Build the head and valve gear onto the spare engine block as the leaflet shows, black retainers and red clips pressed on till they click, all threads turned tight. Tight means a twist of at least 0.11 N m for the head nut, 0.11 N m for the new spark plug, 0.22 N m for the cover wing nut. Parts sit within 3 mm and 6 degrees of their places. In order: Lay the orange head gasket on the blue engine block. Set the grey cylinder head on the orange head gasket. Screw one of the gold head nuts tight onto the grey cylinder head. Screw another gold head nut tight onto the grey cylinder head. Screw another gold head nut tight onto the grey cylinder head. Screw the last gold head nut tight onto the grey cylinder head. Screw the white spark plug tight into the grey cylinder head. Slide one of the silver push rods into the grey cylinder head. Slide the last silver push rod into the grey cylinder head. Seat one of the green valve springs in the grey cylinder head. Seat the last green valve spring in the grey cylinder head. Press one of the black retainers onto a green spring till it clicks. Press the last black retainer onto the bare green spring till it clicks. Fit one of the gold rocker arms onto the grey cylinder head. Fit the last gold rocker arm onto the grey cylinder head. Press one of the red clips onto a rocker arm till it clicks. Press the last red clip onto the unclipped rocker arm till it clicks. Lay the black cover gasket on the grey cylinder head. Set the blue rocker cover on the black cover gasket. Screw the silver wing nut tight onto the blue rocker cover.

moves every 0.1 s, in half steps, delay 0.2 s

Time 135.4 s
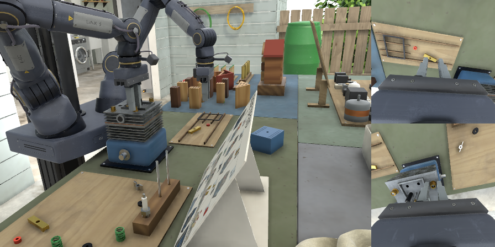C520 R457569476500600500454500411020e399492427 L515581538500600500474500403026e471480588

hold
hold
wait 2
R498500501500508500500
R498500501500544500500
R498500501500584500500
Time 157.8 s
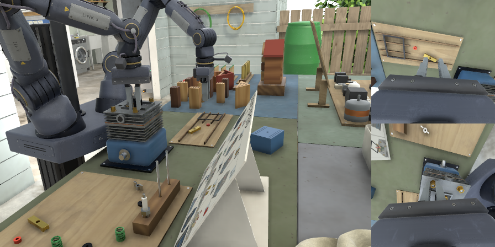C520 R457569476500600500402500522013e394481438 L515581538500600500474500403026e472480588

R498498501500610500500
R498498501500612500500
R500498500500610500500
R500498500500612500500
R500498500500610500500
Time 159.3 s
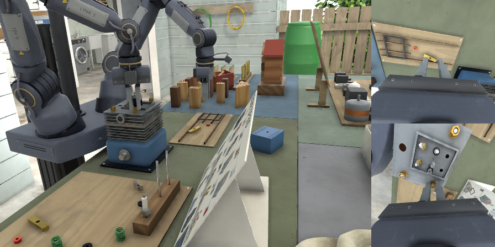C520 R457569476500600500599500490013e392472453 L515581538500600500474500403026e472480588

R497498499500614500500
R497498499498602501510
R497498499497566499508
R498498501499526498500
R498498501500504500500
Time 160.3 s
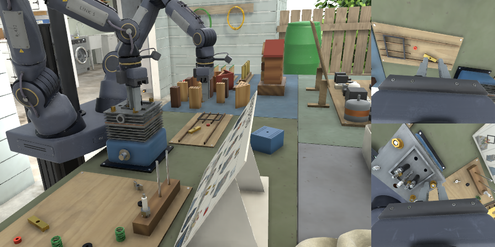C520 R457569476500600500573500432021e392472455 L515581538500600500474500403026e472480588

R498500501500402500500
R498500501500404500500
R497500499500404500500
R497498499500404500500
R498498501500402500500
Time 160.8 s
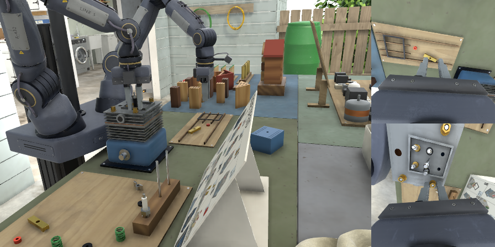C520 R457569476500600500599500512021e392473452 L515581538500600500474500403026e472480588

R498498501500404500500e504510480
R498498501500402500500
R497498499500410500500
R498498501500442500500
R496500502500476500500
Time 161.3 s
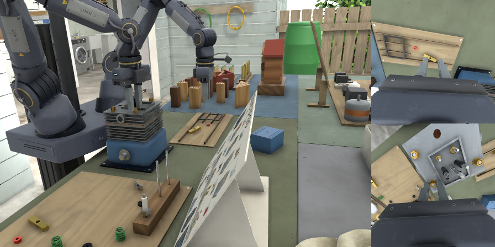C520 R457569476500600500555500583021e392475448 L515581538500600500474500403026e472480588

R498500501500496500500
R498500501500500500480
hold
hold
hold
hold
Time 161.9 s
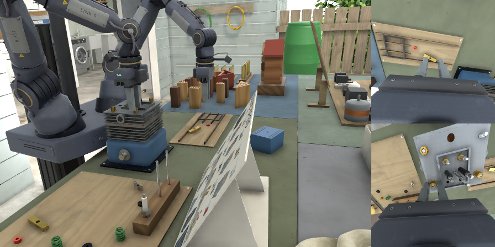C520 R457569476500600500546500589021e393475448 L515581538500600500474500403026e472480588

R498498501
R498498501500508500500
R498498501500546500500
R498498501500588500500
R498498501500608500500
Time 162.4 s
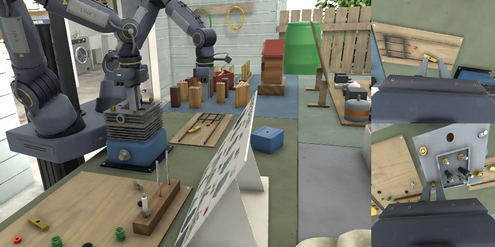C520 R457569476500600500557500582013e392475449 L515581538500600500474500403026e472480588

R498498501500614500500
R498498501500614500500
R498498501499616498500
R498498501499616498500
R498498501500606500500
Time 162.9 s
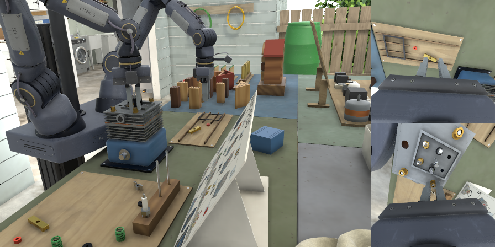C520 R457569476500600500600500495013e392472453 L515581538500600500474500403026e472480588

R498498501500570500500
hold
hold
R498498501500502500500
hold
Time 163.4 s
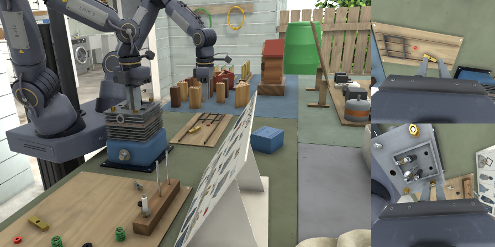C520 R457569476500600500585500448013e392472455 L515581538500600500474500403026e472480588

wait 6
R498498501500500500510
R498498501500500500509
hold
hold
hold
hold
R497492493
R498480481
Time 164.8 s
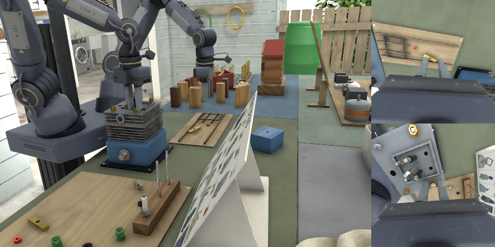C520 R457569476500600500585500447023e392472455 L515581538500600500474500403026e472480588

R497482455
R493498424e481506482
R491514400e486508475
R492522393
R494526392
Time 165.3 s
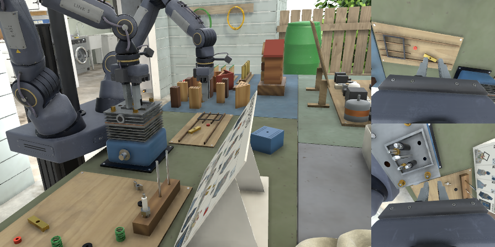C520 R456567464500600500585500447022e387472452 L515581539500600500474500403026e472480588

R495528399
R494530397
R494532397
R492532398499500498503
R492534398
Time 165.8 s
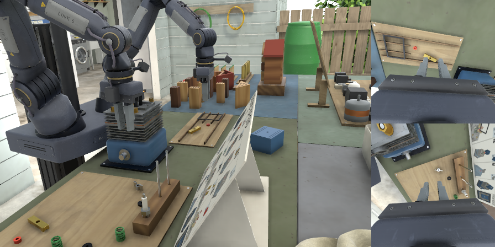C520 R455574437500600500585501447022e390475446 L515581538500600500474500403026e472480588

R493534400
R496534401
R494538397498500501500
R495540399
R494542401e520548449
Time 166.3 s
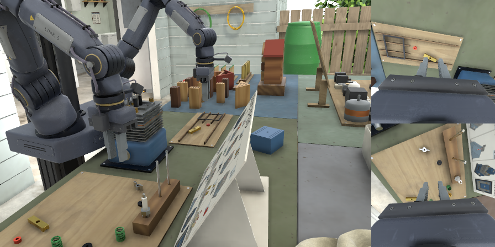C520 R455583410500600500585500447025e396483436 L515581538500600500474500403026e472480588

R494542401
R494546406
R496550411
R495552423
R497546446
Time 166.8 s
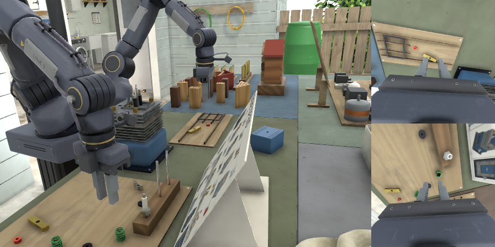C520 R454595384500600500585501448025e401497423 L515581538500600500474500403026e472480588

R498534472
R500518491
R499508498
hold
R499502503500498500500
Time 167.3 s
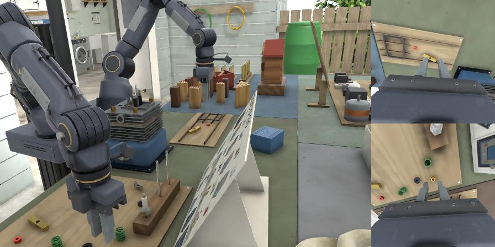C520 R453605374500600500585500447025e404504418 L515581538500600500474500403026e471480588

hold
hold
hold
R496518502
R496536502500498500500
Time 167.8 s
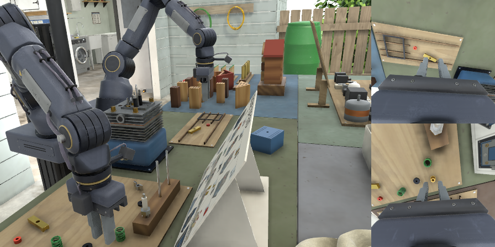C520 R453605374500600500586500448025e404505418 L515581538500600500474500403026e472480588

R496544502
R501538502
R501524502
R501510502
R498500501
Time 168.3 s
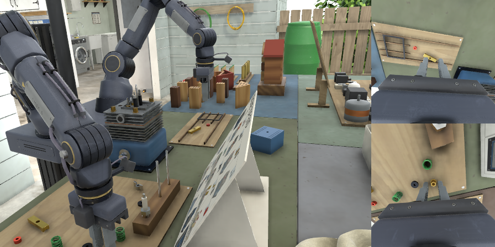C520 R453614374500600500586500449025e406509416 L515581538500600500474500403026e472480588

hold
R498498501500500500475
hold
R499498503
hold
hold
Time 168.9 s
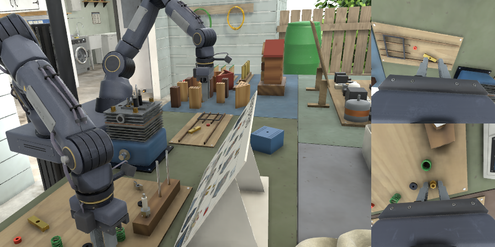C520 R453615374500600500586500449017e406510416 L515581538500600500474500403026e472480588

hold
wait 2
R497476503499498498500
R496454511499494498500
R488438536500482500500
R477438566501472502500e461438531
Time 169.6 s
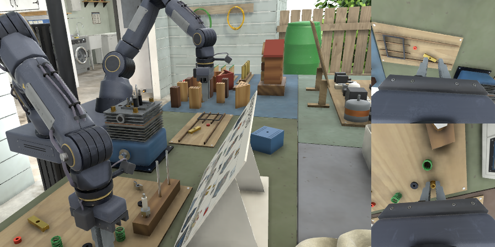C520 R453611375501600500587499451013e405506417 L515581538500600500474500403026e472480588

R472438583500468500500
R471442590500466500500
R474444596501466502500
R477448599501466502500
R480450600503464501500
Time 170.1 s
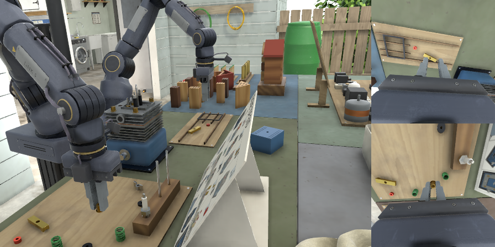C520 R447596395500600499597500477013e394489428 L515581538500600500474500403026e472480588

R481450601502464499500
R483450602502464499500
R485454602501466502500
R488454603501466502500
R490454602500466500500
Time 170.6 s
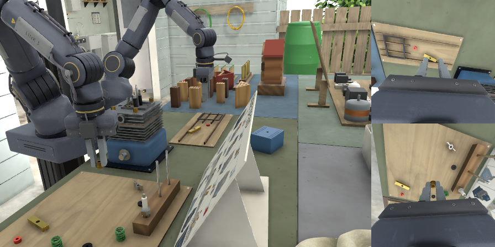C520 R442583421500600500600500508013e383477442 L515581538500600500474500403026e472480588

R492456603502466499500
R494458602503466501500
R498458605503466501500
R499458606501464502500
R500458606500464500500
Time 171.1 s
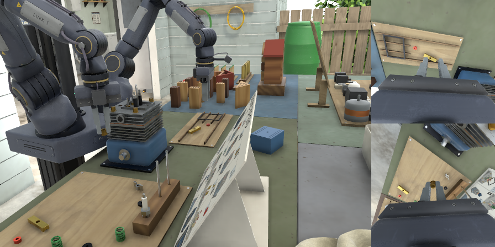C520 R440572447500600500592500539013e374472453 L515581538500600500474500403026e472480588

R502460605502466499500
R505462606503466501500
R508462607503466501500
R512464607502464499500
R513468604502466499500
